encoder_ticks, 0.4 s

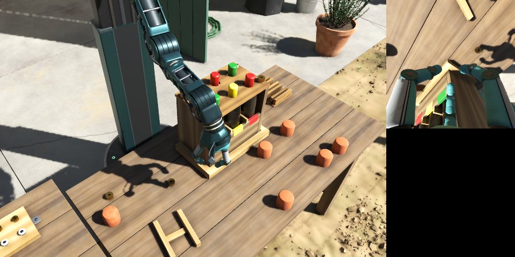R joints 2 43 50 13 -63 156, 641 -8 176, -12 -4 -99, -94 -33 12, 43, tips 0 -30 152, 26 15 152, -26 15 152. Torso joints 743. Base. Camera 1212 -408 1037, -60 35 -72, 51 86 0
2074,2538,2622,2193,1331,3820,43,0,-30,152,26,15,152,-26,15,152,743,0,0,2048

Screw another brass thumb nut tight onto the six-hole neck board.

2170,2408,2722,2239,1400,3756,44,0,-29,152,25,15,152,-25,15,152,743,0,0,2048
